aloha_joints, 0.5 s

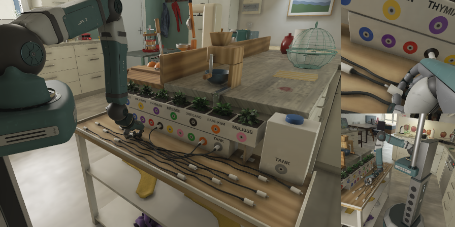R joints -41 66 120 -45 39, 380 327 -1, -15 37 -92, 98 20 -8, 0, tips 19 37 105, 18 61 106, 7 44 71. Torso joints 664. Base. Camera 143 -571 504, 40 83 -39, 90 -44 -1
[-0.724, 1.155, 2.095, -0.781, 0.676, 0.00, 0.019, 0.037, 0.105, 0.018, 0.061, 0.106, 0.007, 0.044, 0.071, 0.664, 0.000, 0.000, 0.000]

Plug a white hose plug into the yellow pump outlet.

[-0.672, 0.945, 2.188, -0.579, 0.909, 0.00, 0.022, 0.063, 0.086, 0.024, 0.035, 0.088, 0.007, 0.044, 0.065, 0.664, 0.000, 0.000, 0.000]
